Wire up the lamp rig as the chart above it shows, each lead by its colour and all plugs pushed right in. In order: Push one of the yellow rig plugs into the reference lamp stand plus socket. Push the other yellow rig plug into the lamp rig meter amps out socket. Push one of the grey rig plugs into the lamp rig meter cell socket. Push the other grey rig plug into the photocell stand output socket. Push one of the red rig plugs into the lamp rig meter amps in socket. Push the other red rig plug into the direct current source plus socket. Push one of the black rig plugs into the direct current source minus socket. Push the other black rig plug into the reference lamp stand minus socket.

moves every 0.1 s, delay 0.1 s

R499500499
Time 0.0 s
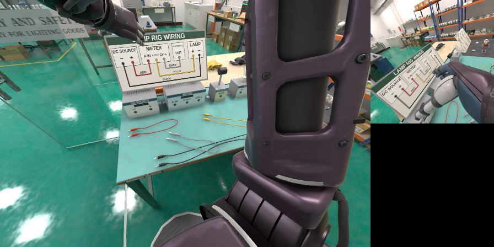C547 R454522358450557565583510555080t513490603i518589604m503590605r489590602l476588586e518487295

Rm500499500
Ri498500500m500484499r500491501l500498501
Ri496500500m500463488r500464495l502480506
R500499498i496500500m501453468r502446473l505455497
Ri497500500m502464463r502456456l506448473
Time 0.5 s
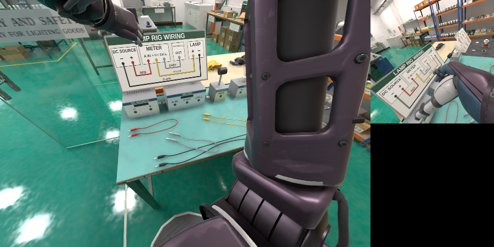C547 R454523358450557565583510555073t513490603i515589604m503562599r489566601l477576590e518487295

Rm501484473l504467460
Rm501496488l501489468
Rm500499494l500500488
Rm500500496r500501496l500500496
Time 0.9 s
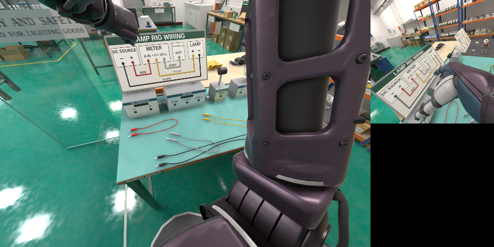C547 R454522358450557565583510555061t513489603i513589604m505537566r491533560l482532553e518487295

R499497499m500500497r500501496l501501498
R499492499r500500498l501500498e500492500
R499484499r500500499l500500499e499483500
R499476498e500476500
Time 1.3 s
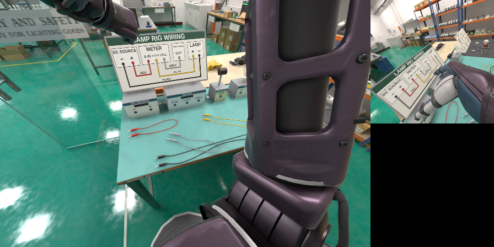C547 R454522358450557565583510555061t513489603i513589604m505537562r491533556l482533550e518488294

R499471498e500476499
R499471498e501477499
R499474499e500478500
R499478499e500478500
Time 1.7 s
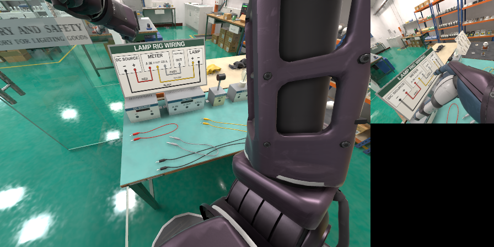C547 R454520358450557565583510555061t513489603i513589604m505537562r491534556l482532550e518488294

R499478499e500478500
R500479498e500478500
R500478498e500478500
R500480498e500478500
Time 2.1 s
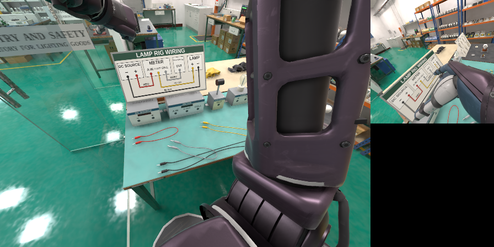C547 R454521358450557565583510555061t513489603i513589604m505537562r491534556l482532550e518488294

R499485499e499479501
hold
R499498499
hold
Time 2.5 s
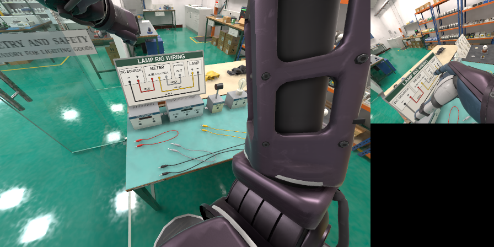C547 R454523358450557565583510555061t513489603i513589604m505537562r491534556l482532550e518487295

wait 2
R499499498
R497500498500499500500
R492503497499497501500
R485506496497494503500
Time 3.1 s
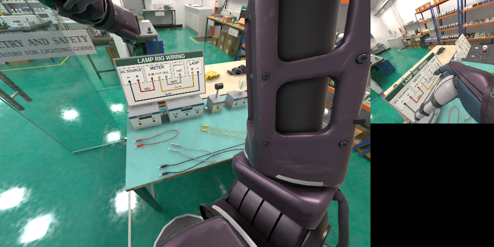C547 R454522358450557565583510555061t513489603i513589604m505537562r491534556l482532550e518487294

R478508494495492505500
R472510492493489507500e499509515
R465512489492486509500e499512519
R461512486490483511500e499515522
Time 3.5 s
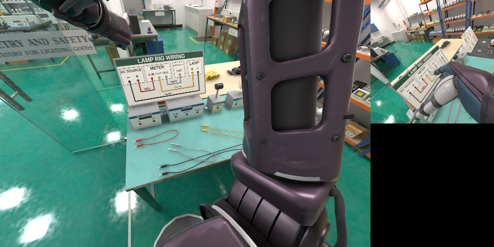C547 R446526356440557556576518562061t513489603i513589604m505537562r491534556l482532550e517489298

R457511483489481514500e499518523
R454507480488480517500e499521526
R453502479487479520500e500524528
R455495479486479523500e501527529
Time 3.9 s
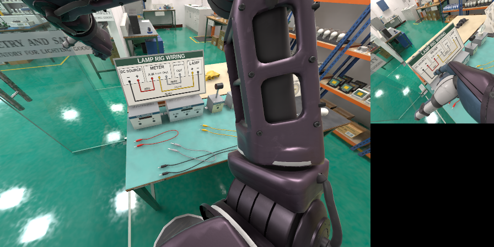C547 R429530350420551531554540574061t513489603i513589604m505537562r491534556l482532550e516495307

R459488480485478526500e503531530
R465478484485480530500e505535530
R474468491484482534500e507539530
R484459502484485537500e509543530
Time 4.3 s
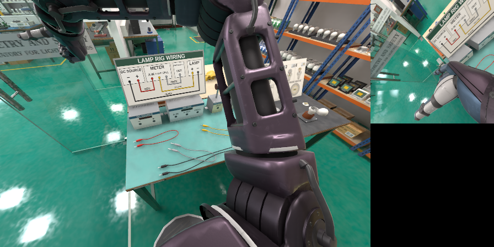C547 R412525341403524498515567573061t513489603i513589604m505537562r491534556l482532550e516507318

R495460510480488539500e510547529
R500480507467490535500e508552526
R501503499450489530500
R503517496439487525500
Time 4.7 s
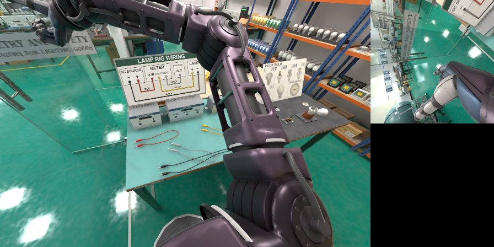C547 R408511343405472483467581549061t513489603i513589604m505537562r491534556l482532550e519525328

R508519502434488523500
R516519513432490523500
R523521525431493522500
R531526536429495522500
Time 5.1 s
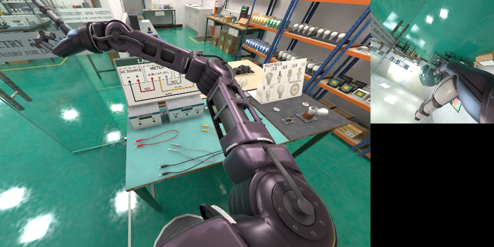C547 R411516346422439511439573470061t513489603i513589604m505537562r491534556l482532550e522547334

R537532545430497522500
R543542551430499523500
R548551553432500522500
R554560553433502522500
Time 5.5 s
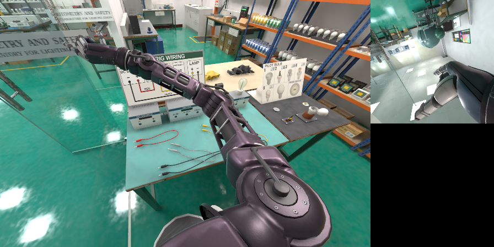C547 R426529364437455563429499429061t513489603i513589604m505537562r491534556l482532550e529571333

R559566549435504522500
R563573543437505522500e534546473
R565576535439506521500e535542470
R567577525442507520500e536536468
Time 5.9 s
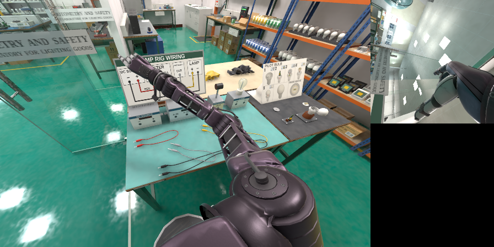C547 R448556385446506584439428466061t513489603i513589604m505537562r491534556l482532550e541591325

R566575516446508520500
R566572507449509520500
R565567499452510519500e537518467
R564559495456511516500e536512468
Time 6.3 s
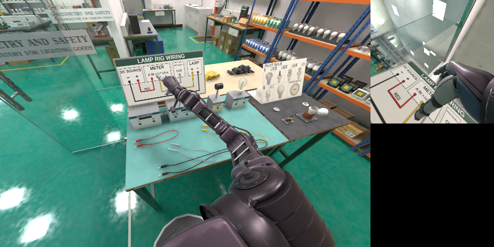C547 R475587393446550567462414534061t513489603i513589604m505537562r491534556l482532550e555602312

R568552494461513512500e535506470
R573545495465515508500e535499472
R573538493468516506500e534494475
R568531490471515504500e531491478
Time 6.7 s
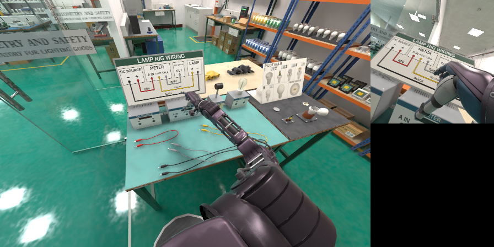C547 R501609390444570543486440579061t513489603i513589604m505537562r491534556l482532550e569605300

R560524487475514504500
R553518485478513503500
R545512485481511503500
R538508486483509502500
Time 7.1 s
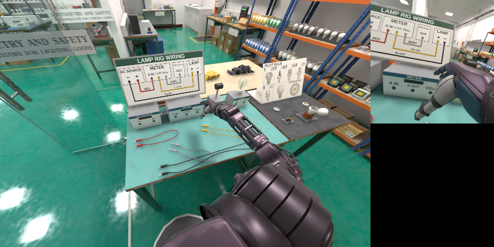C547 R526620385446579527505471596061t513489603i513589604m505537562r491534556l482532550e580601292

R532505487485508502500
R526503488487507502500
R520501489490506501500
R515500491493504501500e509491495
